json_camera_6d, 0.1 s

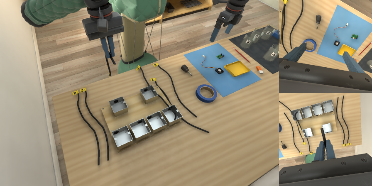R -104 -138 542, 5 68 74, -90 35 -26, 7. L 399 -286 768, -2 57 82, 81 -48 35, 110. Camera 1539, 2 -57 -82
{"right": {"position": [-0.104, -0.138, 0.542], "rotation": [0.438, 0.648, -0.623, -0.898, 0.353, -0.264], "gripper": 0.007}, "left": {"position": [0.399, -0.286, 0.768], "rotation": [-0.591, -0.669, 0.451, 0.806, -0.476, 0.351], "gripper": 0.110}}

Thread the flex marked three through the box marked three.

{"right": {"position": [-0.154, -0.118, 0.547], "rotation": [0.438, 0.649, -0.622, -0.898, 0.351, -0.266], "gripper": 0.000}, "left": {"position": [0.399, -0.286, 0.768], "rotation": [-0.590, -0.670, 0.450, 0.807, -0.476, 0.350], "gripper": 0.110}}
